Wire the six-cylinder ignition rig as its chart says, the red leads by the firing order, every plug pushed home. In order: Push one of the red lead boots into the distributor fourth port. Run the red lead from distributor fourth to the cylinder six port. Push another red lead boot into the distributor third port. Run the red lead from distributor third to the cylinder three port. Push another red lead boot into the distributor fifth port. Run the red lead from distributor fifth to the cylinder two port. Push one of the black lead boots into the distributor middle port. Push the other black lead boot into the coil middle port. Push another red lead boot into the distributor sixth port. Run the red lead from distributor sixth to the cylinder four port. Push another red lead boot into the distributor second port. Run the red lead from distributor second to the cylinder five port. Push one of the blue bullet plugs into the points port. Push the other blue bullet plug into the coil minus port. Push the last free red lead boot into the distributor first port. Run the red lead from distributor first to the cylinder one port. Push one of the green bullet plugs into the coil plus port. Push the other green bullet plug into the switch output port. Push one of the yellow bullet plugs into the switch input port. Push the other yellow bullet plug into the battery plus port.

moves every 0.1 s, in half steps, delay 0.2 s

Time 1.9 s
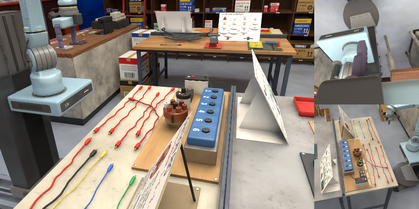C526 R420552497500600501470501405072e364478552

R500538500e500536500
R500546500e501542498
R500548500e501542498
R500544500e500540500
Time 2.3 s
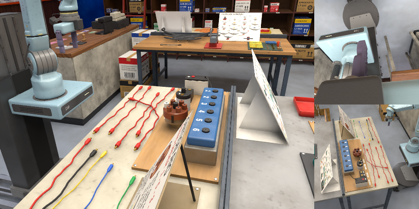C526 R420560497500600501470501405072e364484551

R500532500e499540502
Re499524504
hold
hold
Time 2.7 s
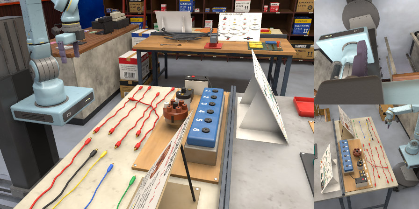C526 R420567497500600501470501405072e364492552

hold
hold
R511506511501506503500
R526512527502512505500
R548520548503520510500
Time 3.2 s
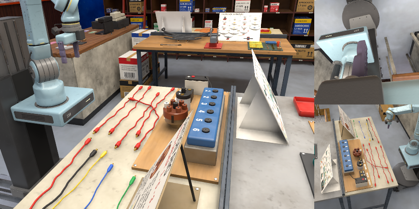C526 R420567498500600501469501405072e364492551

R563526564506528513500
R575530573508534514500
R579532579510536514500
R582534582510536512500
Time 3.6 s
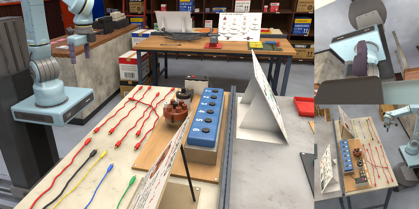C526 R432571509492600505453501412072e372493547

R580532582510536512500
R580530582513536511500
R582532582513536511500
R581532580514536509500
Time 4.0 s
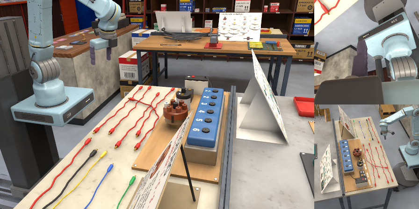C526 R449578527484598515431500428072e388496540

R582532582514536508500
R584532583516536508500
R583530580517536506500
R584530579518536504500
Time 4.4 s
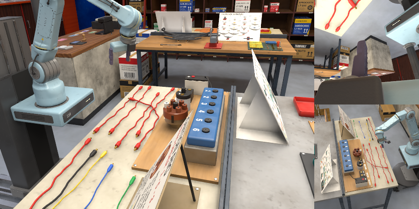C526 R467585546482594530414500449072e405503537

R585532581518538504493
R587534582516538502500
R584534579517536500482
R582542576517536500500
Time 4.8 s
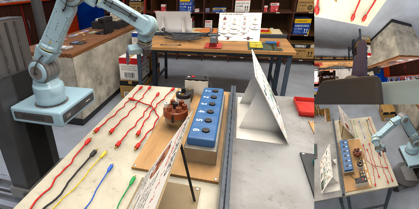C526 R486592564488589545403499475065e420512539

R582552572517538500480
R578560570518538498500
R575562567518536496485
R576564565517536494500
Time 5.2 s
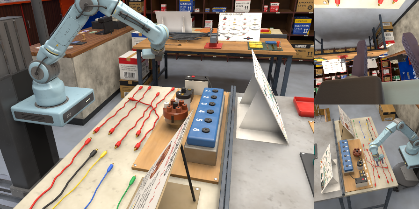C526 R503603581500582557400499503039e433522543

R572564557515538493500
R560566546515536493500
R544566531515534493500
R526562516512528492500
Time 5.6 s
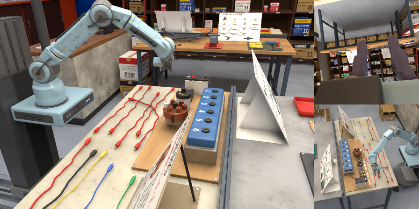C526 R519617595519574564404499530030e444535547

R512554502507518494500
R505538493503510497500
R501524496
R501510498
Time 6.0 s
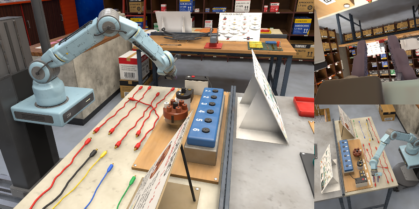C526 R524630599533568565411499546030e448542543

hold
R501500498
hold
R498502499501500498497
R496512499
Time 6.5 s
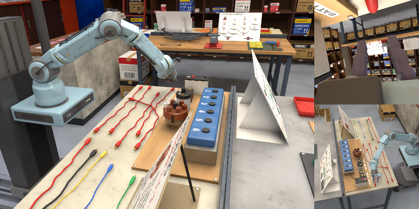C526 R524632598534568565412500547030e449543542

R496526499501500498494
R494536500503500499500
R492540499
R494538500
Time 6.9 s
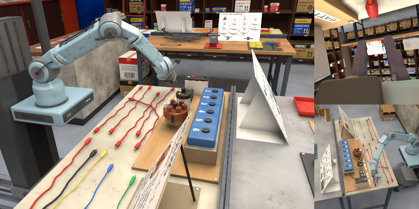C526 R523636598535567565411500547023e450547539

R493536502503498499500
R496526500
R500514500500500500500
hold
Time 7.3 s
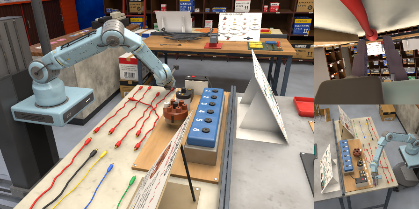C526 R521644598535566567411500546023e453554534

hold
R499500497500500500477
hold
R500500500
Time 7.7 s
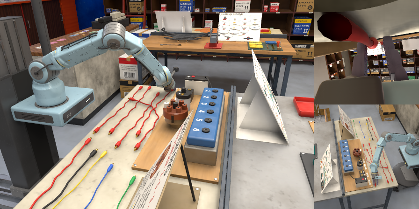C526 R521645599535566567411500546023e453554535

hold
hold
hold
R500490500
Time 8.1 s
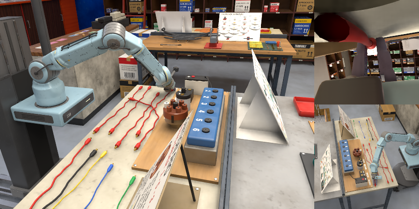C526 R521645598535566567411500546014e453554535

R499476497497496503500
R493456489487490506500
R487440478480482507500
R476432450472476511500
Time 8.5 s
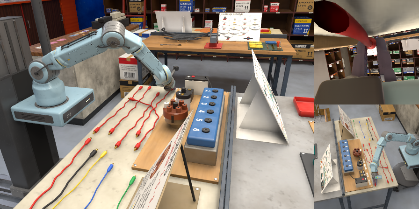C526 R521643598533567566411500545014e452551537

R465434423465472513500
R459438405462470511500
R457444398460468510500
R456446396460468509500
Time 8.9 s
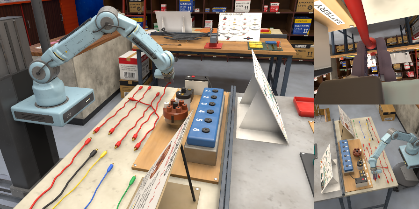C526 R515627585516583554403501526014e442532549

R458446396459468506500
R459446395460468504500e460458498
R459444395459468502500
R464446392460468498500
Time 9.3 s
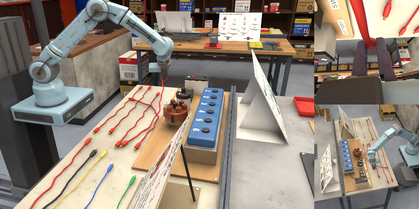C526 R506615563501596529400501501014e434523550

R473448391459468495500
R495456389460468493500
R516466389461468490500
R535474385462468488500
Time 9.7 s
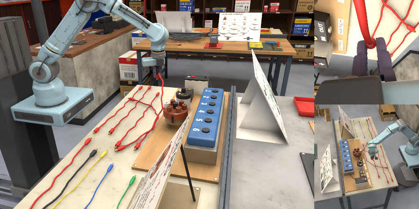C526 R499605542500600504402501480014e427516549

R546474383461468485500
R552478385464468482500
R552484391465468480500
R552494402465468478500
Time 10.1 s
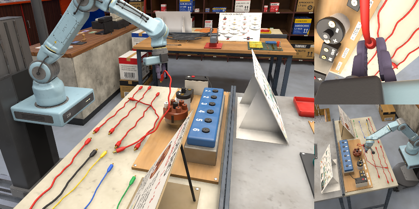C526 R507598515513596474411500454014e427517546

R553508422468468477500
R550524440472470477500
R545536455476474478500
R534540472483482483500
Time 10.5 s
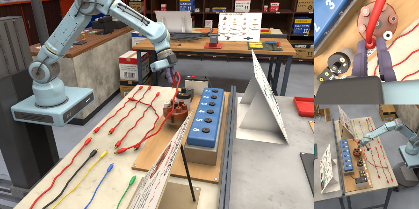C526 R519597495536584458424500435014e431521541

R523538483491488490500
R512530490496494494500
R507520494
hold
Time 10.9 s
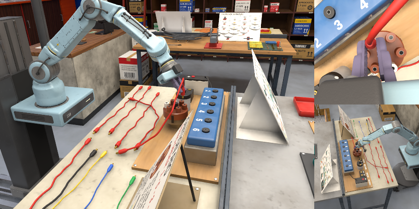C526 R525605489549575455433500426014e436526542

hold
hold
hold
hold
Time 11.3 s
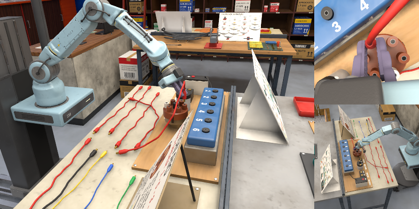C526 R526607489550574455433500426014e437527542

R500502500
R500506500
R501512498
R503512499
R502512501
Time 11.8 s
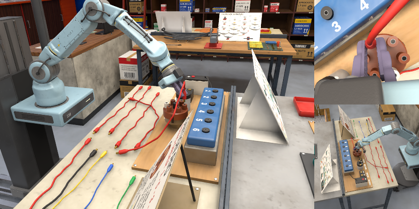C526 R526608489550574455433500426014e437527542

R500514500
R498520499
R500524500
R500528500
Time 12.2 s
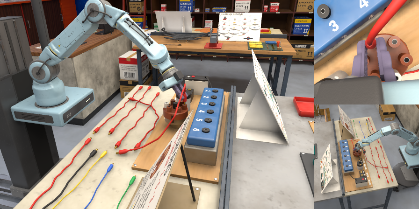C526 R526611489550574455433500426014e438528542

R500532500
R500538500
R500528500
R500522500
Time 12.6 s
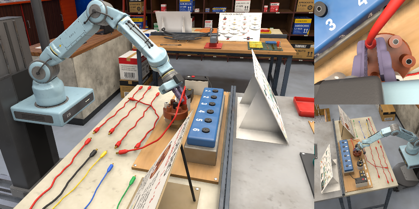C526 R526614489551573454433500426014e441531544

R500510500
R500496500
R498494499
hold
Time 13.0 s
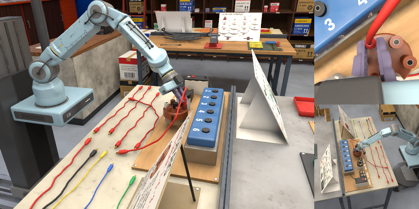C526 R526614489550573454433500426014e440530543

hold
R498494499500500500510
R498494499500500500508
hold
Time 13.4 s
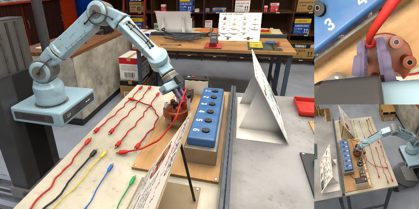C526 R526614488550574455433500426014e440530542

hold
hold
hold
R499500502
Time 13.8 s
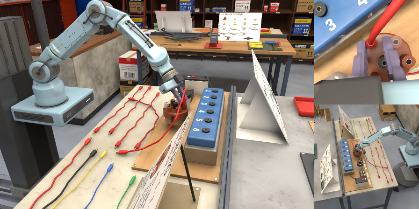C526 R526613489550574455433501426022e439530542

R498496506
R491484514
R481470523499500502500
R469454531504496506500
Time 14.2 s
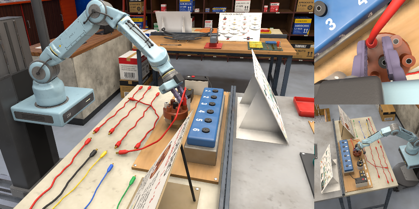C526 R525612489550574455433500426022e438528544

R456446537510492512500
R439450526516486521500
R432468517521480529500
R418488497524476533500
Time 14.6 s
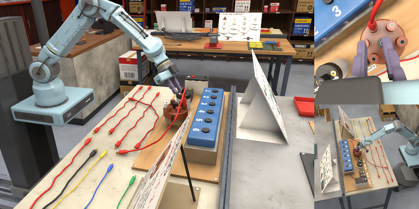C526 R517602496547579461436500423022e426517540

R408506483523474534500
R402514471524472539500
R400520464522472543500
R407526452520472544500
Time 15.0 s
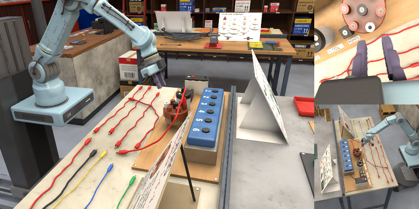C526 R501600495533592480449499414022e416512527

R421532443518474543500
R435540428515474544500
R448546416513472545504
R456548413510472547500
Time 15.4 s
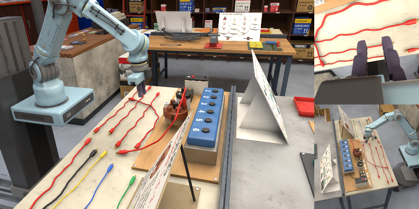C526 R480606484500600500470500405022e414518511

R457550411508474548507
R460556419504474546500
R464564425502472546500
R472568443500474545500
